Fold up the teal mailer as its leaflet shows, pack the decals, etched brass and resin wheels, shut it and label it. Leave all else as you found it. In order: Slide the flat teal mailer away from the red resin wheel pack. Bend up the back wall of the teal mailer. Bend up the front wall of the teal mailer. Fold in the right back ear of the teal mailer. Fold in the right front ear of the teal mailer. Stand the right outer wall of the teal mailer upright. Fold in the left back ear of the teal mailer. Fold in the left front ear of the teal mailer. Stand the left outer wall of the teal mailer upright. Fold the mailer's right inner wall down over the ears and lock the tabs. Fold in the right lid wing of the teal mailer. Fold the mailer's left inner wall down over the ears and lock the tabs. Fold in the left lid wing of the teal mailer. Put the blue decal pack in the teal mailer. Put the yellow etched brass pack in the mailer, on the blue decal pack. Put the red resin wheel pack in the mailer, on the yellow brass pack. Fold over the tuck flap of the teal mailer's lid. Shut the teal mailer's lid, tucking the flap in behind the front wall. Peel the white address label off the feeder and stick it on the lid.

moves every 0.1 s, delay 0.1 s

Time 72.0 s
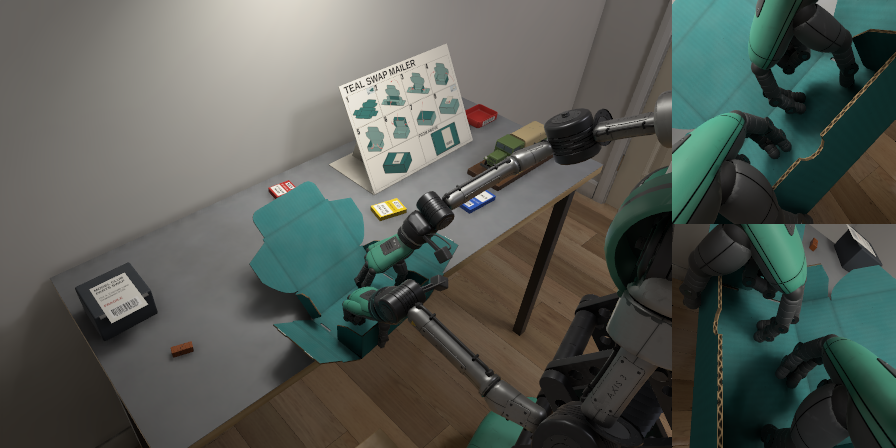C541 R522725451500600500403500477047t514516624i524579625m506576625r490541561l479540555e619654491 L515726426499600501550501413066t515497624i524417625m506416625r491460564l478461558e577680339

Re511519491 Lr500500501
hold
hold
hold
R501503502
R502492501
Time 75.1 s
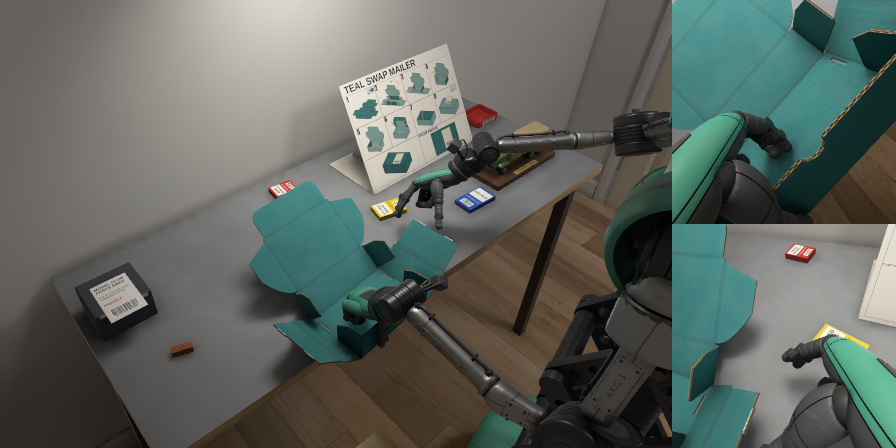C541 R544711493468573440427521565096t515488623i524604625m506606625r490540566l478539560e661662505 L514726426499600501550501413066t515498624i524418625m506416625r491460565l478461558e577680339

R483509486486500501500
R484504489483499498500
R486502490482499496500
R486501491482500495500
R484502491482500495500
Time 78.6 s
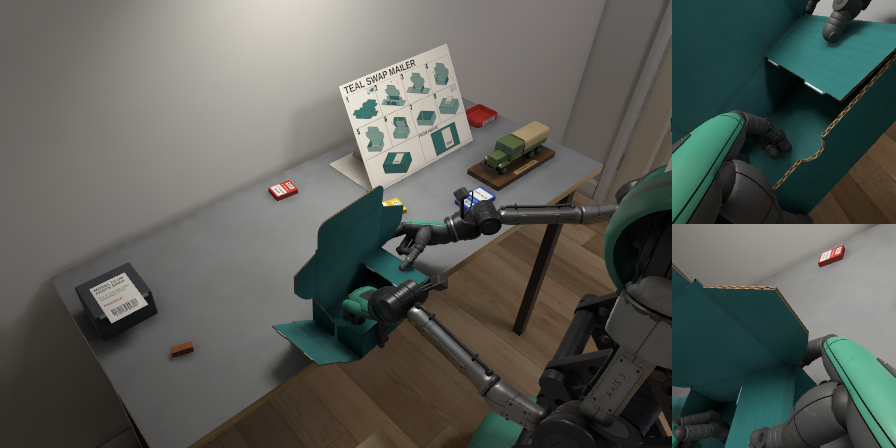C541 R527711462431541441441514579078t521506627i523598626m507600626r490540560l479539554e659684468 L514726426499600501550501413066t515498624i524418625m506416625r491460565l478461558e578680339

R504503499507516494500t494485497i501504499m500502499r500501505l500501504e505509449
R505502501507514494500t494488498i501501500m500499500e503504459
R504502501505510495500t493492498m499496500r500501503l500500503e502501474
R503502499503506496500t495502500i500496501m500498500r500500502e501500484
R502503497503505496500t496516502i500490502m500494501r500500499l500500499e501500490
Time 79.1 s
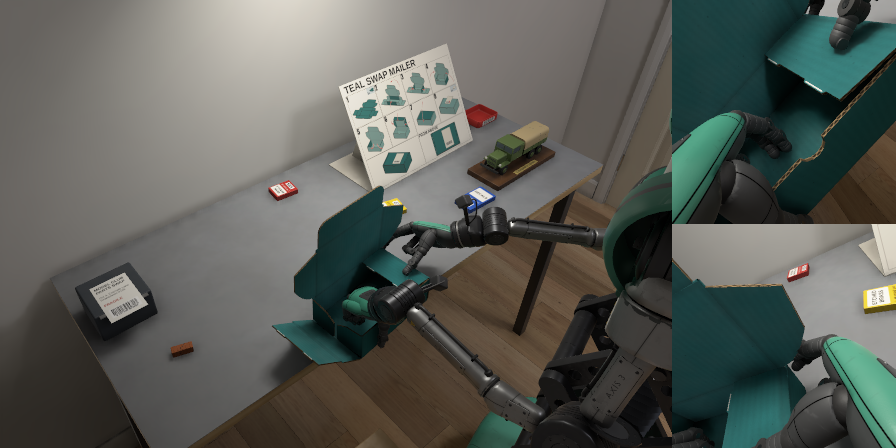C541 R529711462424550458458512590094t519493625i524603625m506600625r490541565l479539559e660687452 L514726426499600501550501413066t515498624i524418625m506416625r491460565l478461558e577680339

R502503496503504496500t497530502i499484503m500488501r500500497l500500497
R501502497503504496500t498543499i499477503m500482500l501500497e500500493
R500502497503504497500t498538496i500478502m500484499r500500497l501501498e499500495
R500504498503504496500t497528493i500482499m500488498r500500497l501501498
R500505497503504495500t496511494i500485497m500490497l500501498e498500497 Lt500499500m500497500
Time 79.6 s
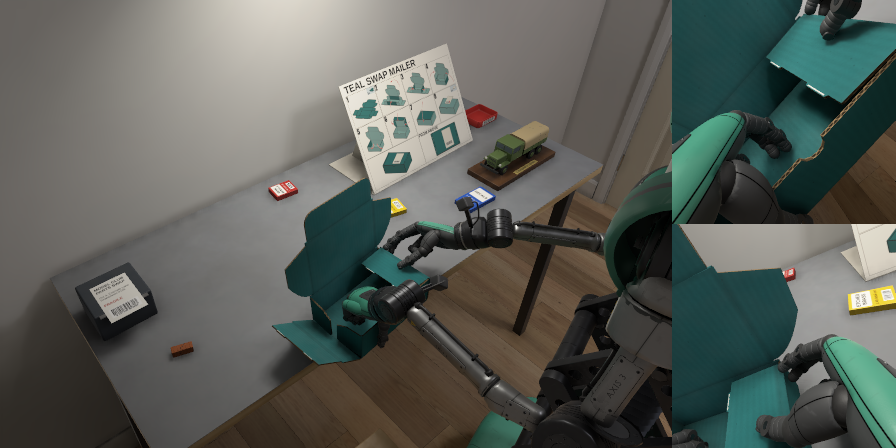C541 R531710461424555465465511593037t522531625i523586628m506581625r490541562l479540556e660687448 L514726426499600501550501413066t515498624i524417625m506415625r491460565l478461558e577680339

R500505497503504495500t495494499i500494498m500498499r500500497l500500498e497500499 L500515497t500501500i500492500m500495500l501500501
R500504496504504496500t495488502i500499499m500502500l500500499e498500500 L501514496t500502500i500490500m500492500r500500501
R500503496507502496500t494480504i500505500m500507501r500500502l501500501e498500500 L501514495i500489500m500492500
R499501495510500498500t494480504i500502500m500502501r500500502l500499504e499500505 L501514496t500502500i500489500m500493501l500500501
R497500495514497501500t494476503i500506500m500505501r500500506e501500514 L501514496i499488500m500494501
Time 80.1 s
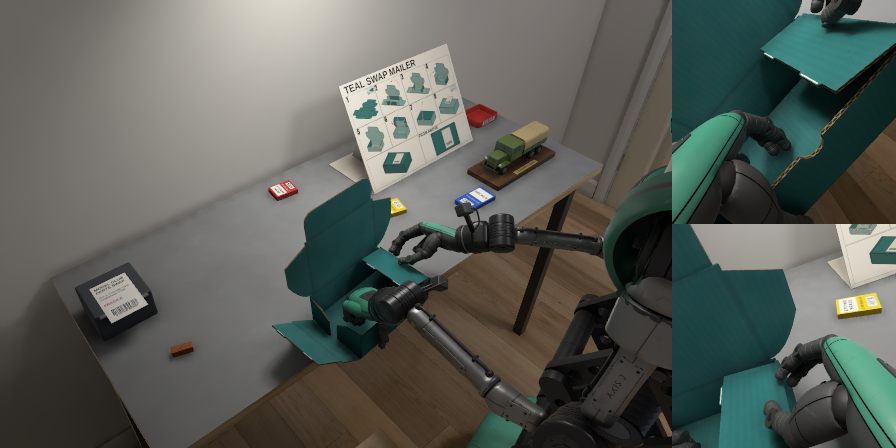C541 R532709460425562476471502596037t521528623i523580625m506581624r490540561l479540555e660687449 L515726425500600501550501413073t515499624i524414625m506409625r491460566l479461559e578680338

R496500495516494503500t493483502i501500500m500500501e502500522 L501514496i499487500m500495501
R496500495516492504500t493483501i500502500m500502501r500500504l500500502e502499527 Li499486499
R496501496513490502500t493489500i500498500m500498500l500500502e500497531 Li499486498
R495503496509489499500t493490499e496495535 Li499485498
R494504497506487496500t496499500i501500500m500499500e494493536 Li499493498
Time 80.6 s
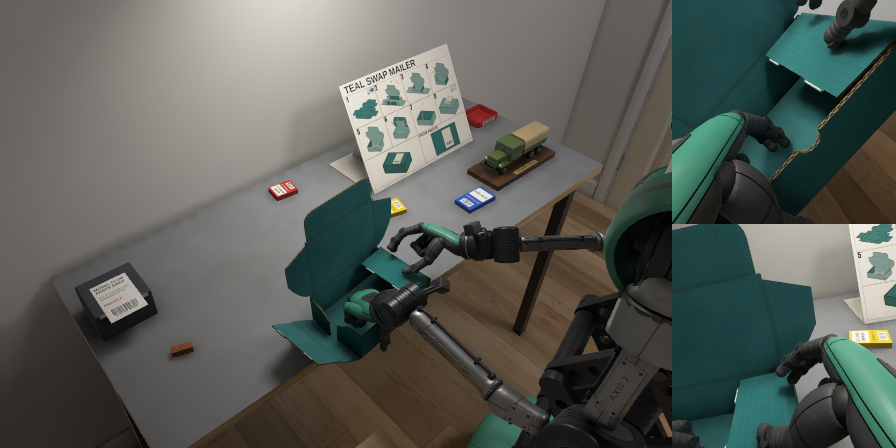C541 R531707457425563481460480590053t518513625i523581626m506581625r490540566l478539559e660686462 L515727425499600501550501413082t515500624i523402625m507406624r491460566l479461560e578680338

R495504497506485494500t498508500i500497500m500498500e493492535 Li500504501
R495503497506483494500t500518498i499493499m500494499r500500497l501500498 Li501508501m499495503
R494503498506481494500t500529493i499486498m500487497
R493502499506481493500i499487498m500487497l501501497 Li501505501m499495504
R493502499507481492500t497490502i501501501m500500501r500500502l500500502 Li500504501
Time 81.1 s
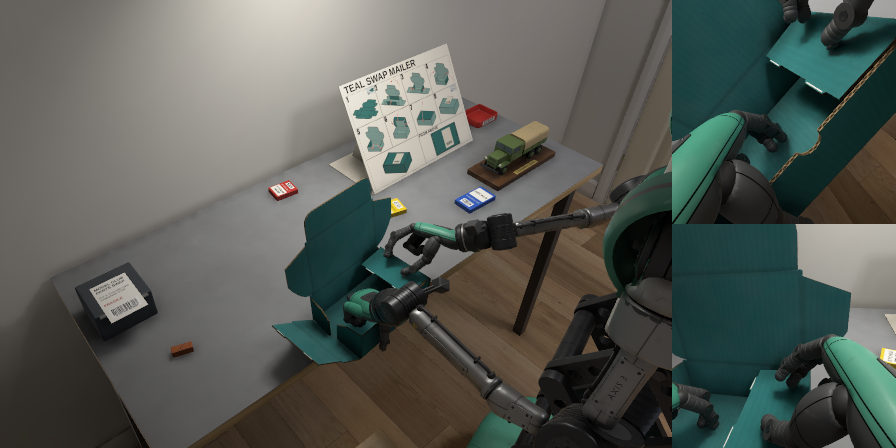C541 R530707454438572468435477572022t518534621i523571624m506572623r491540563l479539557e655680480 L515727425499600501550501413081t515501624i524404625m507407624r491460566l479461560e578680338

R494502498508482492500t497481505i501505502m500504503l500500502 Li500504501
R494502497508483491500i501506501m500506503 Lm499494503
R494503497507483490500t498488502i501500500m500500501l500500501
R494503497507483489500t498490502i500499500 Lt500499500
R495503497506484488500t497491501i500498500m500497500e474472522 Lm499493503
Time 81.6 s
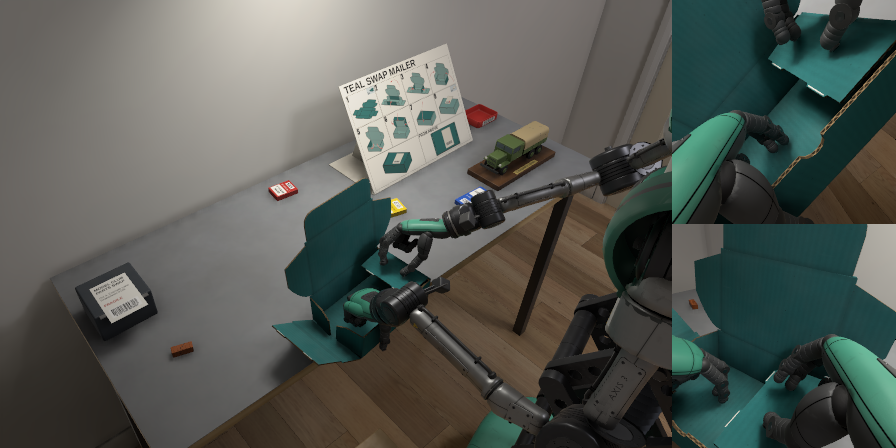C541 R528708452461584462413481546033t517525624i524573625m506573626r491540566l479539559e645669494 L515726425498600501550502413079t515501624i524407626m507407625r491460566l479461560e578680338

R495503497506485488500t497492501e473472517
R495503497507486487500t498500500 Lt500499501
R496503497508488486500t499507499i499497500m500498499r500500499l500500499 Li500499500
R496502498509488485500t498500500i500499500m500500499r499500500l500499500 Lm499492502
R496501499510488486500t497498500
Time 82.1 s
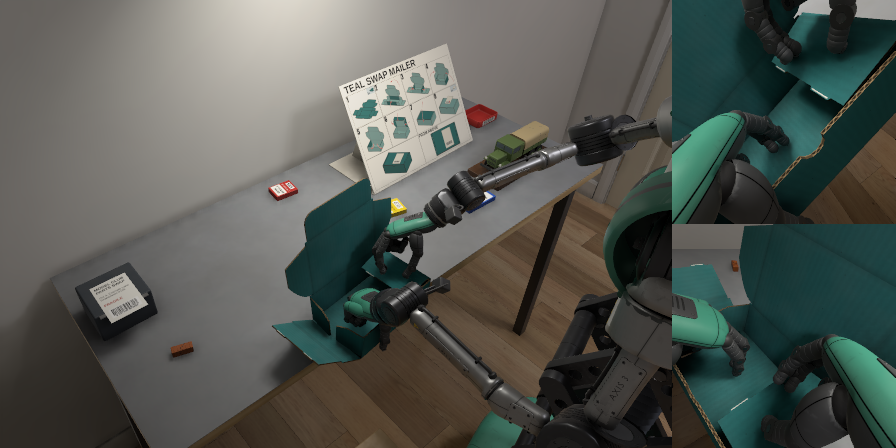C541 R528709450494595469402500519029t517526624i523570625m507570625r490540565l479539559e631656499 L515726425498600501550502413079t515501625i524407626m507407626r491460566l479461560e578680338

R496500500510487487500t497494500i500502500m500502500r500500501l500500501 Lt500498500m499499501
R497500500510486489500t499497500i500502500m500502501 Lt500493500i500503500m500503500r499500498l500499498
R498499501511486490500t500497500i500503500m500504501 Lt500488501i499505501m500506500r500500497l501500497
R498500501512486492500m499504501 Li499505500
R499500500513486493500t501497500i500504500m499506501 Lt500494500i499505500m499506500r500500497l501500497
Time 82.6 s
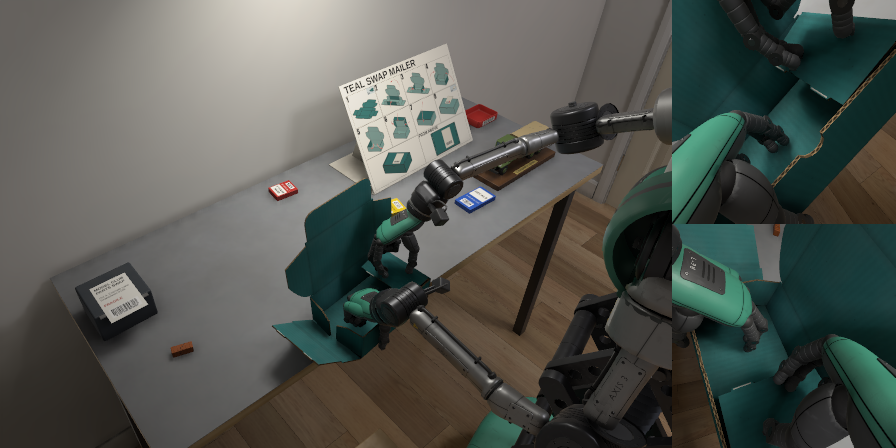C541 R529708451517598487401517499037t515521624i524572625m507573625r490540566l478539560e619648496 L515726425498600501550502413071t515494625i524408626m507408625r490460564l479461558e578680338

R499500499513485495500 Lt500499500i500503500m500504501r500500497
R500501499514485496500t500496500i500504500m500507501 Lt500501499l500500498
R500501499514485498500 Lt500502500i500502500m500503501r500499498l500499498
R501502499513486500500t500496500i500503500m500507500 Lm500502501l500499499
R501503499513485502500t500498500m500505500 Lt500502500i499501500r499499501l500499501
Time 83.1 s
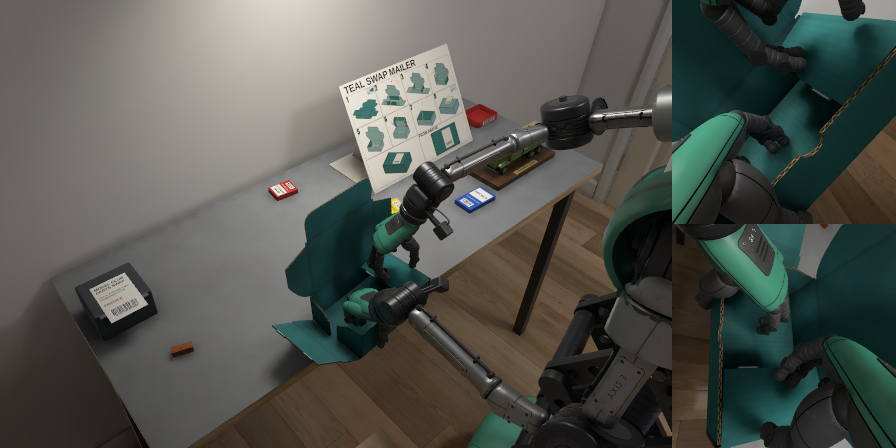C541 R530708452522596519406526477048t515516624i524578625m506581626r490540566l478539560e613644492 L515727425499600501550502413073t515496625i524409625m507409624r491459560l479460554e578680338

R502504499512484503500t500498500i500502500m500501500 Ll500500502
R503505500511484505500i500502500m500498500 Lt500501500r500500503l500501502
R503506501508484507500t500498500i500502500e506497510 Ll500501502
R504507502506483508500i500501500 Li500501500m499501501
R504507503504482509500t500498500i500502500m501500500 Lr500500501
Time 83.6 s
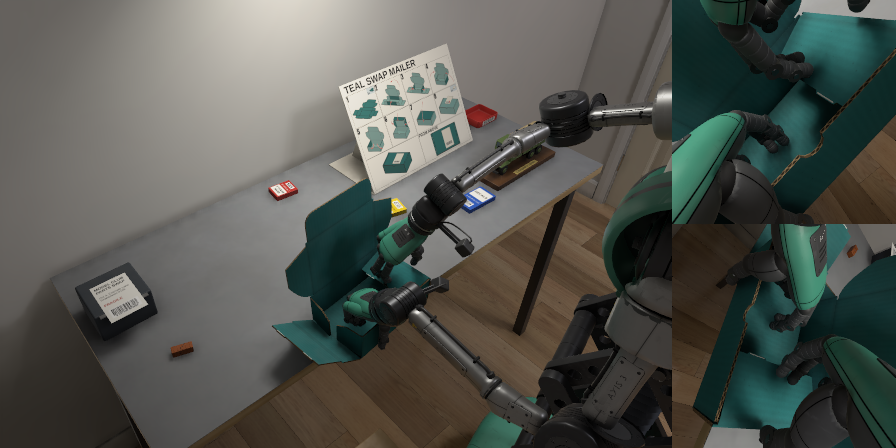C541 R531709452506592539413524457052t515514624i523581625m506581626r490540566l478539560e615642496 L515727425499600501550502413075t515498625i524408625m507408624r490459563l479461557e578680338

R504508503502483510500m500501500 Ll500500501
R503509503499485510500t500505500i500495500m500495500 Lr500501501
R503509503496488510500i501495500
R503510504494490509500m500495500 Li500501501r500500501
R502510504493492509500t500499500i501495500m500495500
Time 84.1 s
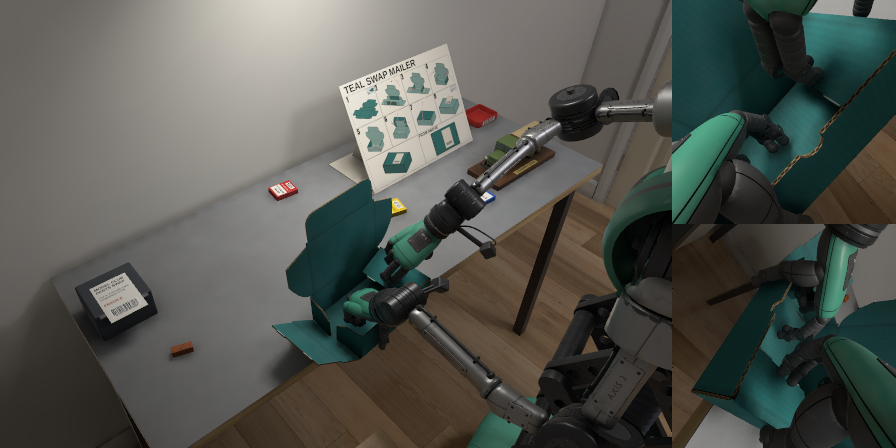C541 R533713454477591536425507434047t515517624i523580625m506576625r490540566l478539560e624645503 L515727425499600501550502413076t515498625i524408625m507408624r490460564l478461558e578680338

R502510503494494506500i500495500m500495500 Ll501500501
R500508502498497502500i500495500m500495500
R499507502501500499500i500500499m500495500 Lt500501500
R498506501502502498500i500501500m500495500 Lm500502501
R499506502502502497500t501505500i500498500m500497499
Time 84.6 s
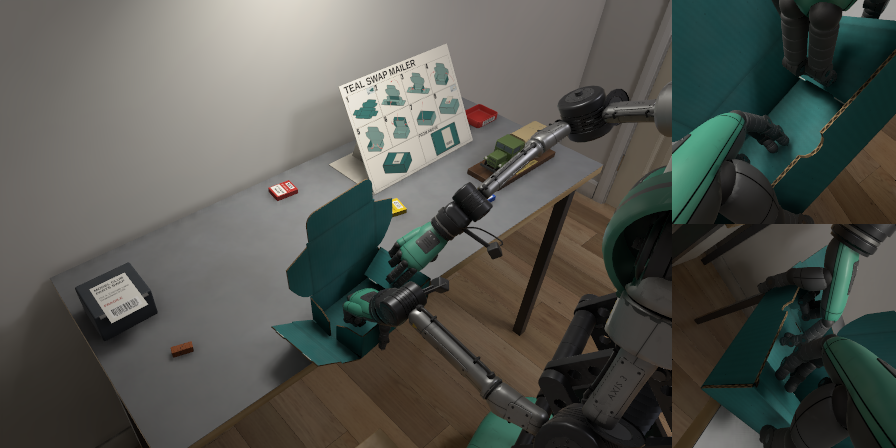C541 R533716454471590532428501431044t515515624i524578625m506570626r490540566l478539560e628647504 L515727425499600501550502413077t515499625i524408625m507408624r490459565l479461559e578680338

R499506502502502497500t501508499i500495500m500497499r500500499l501500498
R499506502502501497500r500500498
R498505502502501497500r500500497l500500498
R498504502503502497500l500500498
R499504501503502497500
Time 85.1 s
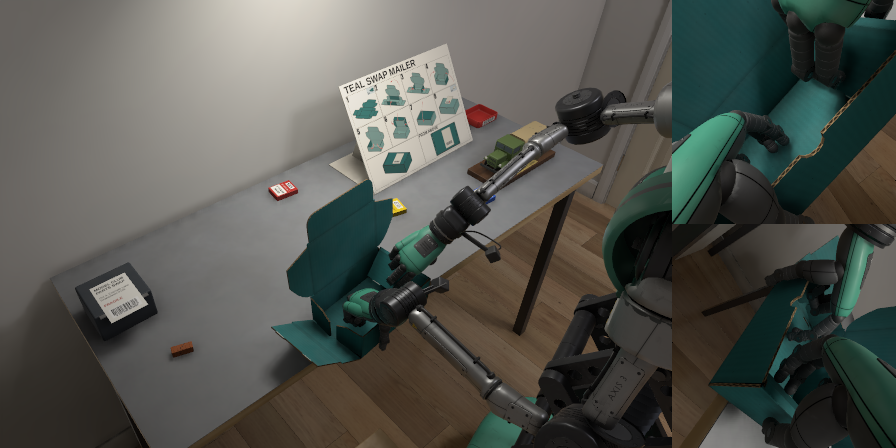C541 R534718455476590535426506433034t516522623i524573625m506568625r490540564l479539558e626647503 L515727425499600501550502413077t515500625i524408625m507408624r490459565l479461559e578680338

R499505501502502497500
R499505501502502497500
R499504502502502497500
hold
R498502501
